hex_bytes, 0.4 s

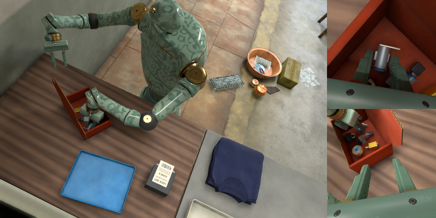R -358 1024 776, 22 66 -72, -96 1 -28, 39. L -190 1201 529, -14 94 -31, -91 1 42, 30. Base. Camera 1226, 15 86 48, 98 -18 0

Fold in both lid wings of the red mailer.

82783781083C8007D0A4F8667EB5157E47FA825BAD800800800
